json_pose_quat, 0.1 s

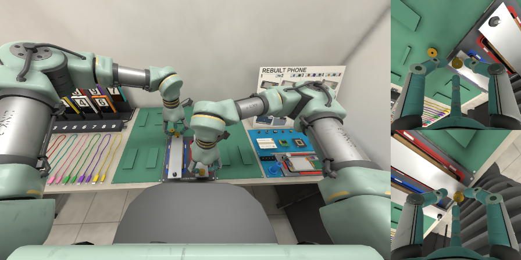R 327 -29 75, -1 1 -100, -99 -13 1, 38, tips 0 -27 146, 23 14 146, -23 13 146. L 503 89 74, 0 0 -100, -32 -95 0, 38, tips 0 27 146, 24 -14 147, -23 -13 146. Base. Head 0 48. Camera 105 1 523, 67 0 -75, 0 -100 0
{"right": {"position": [0.327, -0.029, 0.075], "rotation": [0.000, 0.750, -0.661, -0.004], "gripper": 0.038, "thumb": [0.000, -0.027, 0.146], "index": [0.023, 0.014, 0.146], "middle": [-0.023, 0.013, 0.146]}, "left": {"position": [0.503, 0.089, 0.074], "rotation": [0.001, -0.987, 0.160, -0.001], "gripper": 0.038, "thumb": [0.000, 0.027, 0.146], "index": [0.024, -0.014, 0.147], "middle": [-0.023, -0.013, 0.146]}, "base": [0.000, 0.000, 0.000], "head": [-0.001, 0.837]}

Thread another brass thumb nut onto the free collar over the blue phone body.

{"right": {"position": [0.369, -0.055, 0.082], "rotation": [0.001, 0.890, -0.456, -0.005], "middle": [-0.024, 0.014, 0.146]}, "left": {"position": [0.516, 0.095, 0.079], "rotation": [0.001, -0.994, -0.105, 0.000], "gripper": 0.037, "index": [0.023, -0.014, 0.147], "middle": [-0.023, -0.013, 0.147]}}
